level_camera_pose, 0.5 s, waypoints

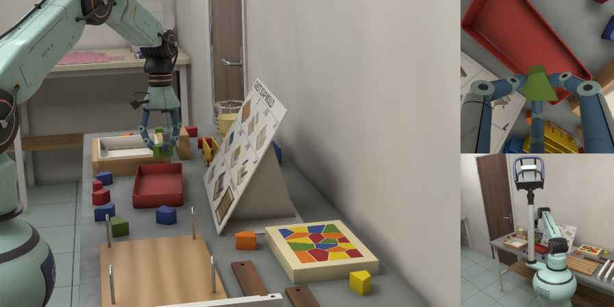R -185 473 1858, -1 100 -8, -32 7 95, 35, tips 0 -26 146, 22 13 147, -22 13 146. Base. Camera 586, -1 26 97, 100 3 0
R454618715499600492468507595035t500500500i500500500m500500500 B500500500

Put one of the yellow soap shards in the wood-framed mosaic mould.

R461616685498592460513540591021t500508498i490494496m510495496
